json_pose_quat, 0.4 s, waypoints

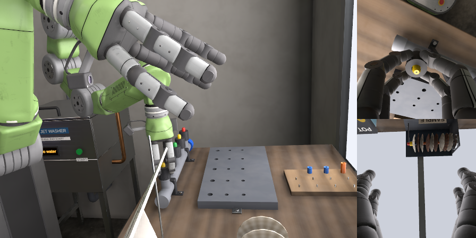R 568 -362 367, 82 0 -57, 0 100 0, 126, tips 18 -74 147, 18 74 147, -18 74 147, -18 -74 147. L 391 27 77, 0 0 -100, -37 93 0, 9, tips 19 12 145, 18 -13 145, -18 -13 146, -18 12 145. Base. Camera 612 -675 409, -22 94 -26, 97 20 -10
{"right": {"position": [0.568, -0.362, 0.367], "rotation": [0.462, 0.000, 0.887, -0.001], "gripper": 0.126, "thumb": [0.018, -0.074, 0.147], "index": [0.018, 0.074, 0.147], "middle": [-0.018, 0.074, 0.147], "ring": [-0.018, -0.074, 0.147]}, "left": {"position": [0.391, 0.027, 0.077], "rotation": [0.001, 0.191, -0.982, 0.001], "gripper": 0.009, "thumb": [0.019, 0.012, 0.145], "index": [0.018, -0.013, 0.145], "middle": [-0.018, -0.013, 0.146], "ring": [-0.018, 0.012, 0.145]}, "base": [0.000, 0.000, 0.000]}

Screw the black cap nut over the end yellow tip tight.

{"right": {"position": [0.567, -0.362, 0.367], "rotation": [0.457, 0.001, 0.889, -0.001]}, "left": {"position": [0.390, 0.026, 0.078], "rotation": [-0.001, -0.263, -0.965, -0.001], "gripper": 0.000, "thumb": [0.018, 0.000, 0.140], "index": [0.018, 0.005, 0.137], "middle": [-0.018, 0.006, 0.137], "ring": [-0.018, -0.006, 0.137]}}
